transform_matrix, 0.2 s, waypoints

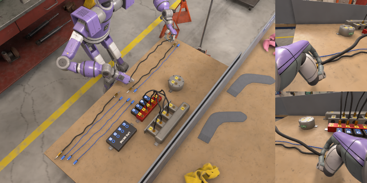R 451 -195 48, 2 60 -80, 100 -2 0, 0, tips 18 38 105, 19 56 107, 7 44 63, -10 43 57. L 448 273 47, 1 -60 -80, -100 -2 0, 0, tips 18 -36 106, 19 -56 107, 6 -45 62, -10 -43 56. Base. Camera 1249 -1030 1639, -36 41 -84, 77 63 -3
right matrix: 0.017 1.000 0.016 0.451 0.802 -0.023 0.597 -0.195 0.598 0.003 -0.802 0.048; gripper: 0.000; thumb: 0.018 0.038 0.105; index: 0.019 0.056 0.107; middle: 0.007 0.044 0.063; ring: -0.010 0.043 0.057
left matrix: 0.016 -1.000 0.012 0.448 -0.802 -0.020 -0.597 0.273 0.597 0.001 -0.802 0.047; gripper: 0.000; thumb: 0.018 -0.036 0.106; index: 0.019 -0.056 0.107; middle: 0.006 -0.045 0.062; ring: -0.010 -0.043 0.056
base: 0.000 0.000 0.000

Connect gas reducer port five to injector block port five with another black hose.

right matrix: 0.073 0.995 0.071 0.477 0.735 -0.102 0.670 -0.189 0.674 0.003 -0.739 0.060; thumb: 0.022 0.063 0.087; index: 0.024 0.032 0.089; ring: -0.010 0.042 0.057
left matrix: 0.027 -0.999 0.026 0.473 -0.730 -0.038 -0.682 0.243 0.683 -0.001 -0.731 0.060; thumb: 0.019 -0.049 0.098; index: 0.021 -0.044 0.100; middle: 0.006 -0.045 0.063; ring: -0.010 -0.042 0.056
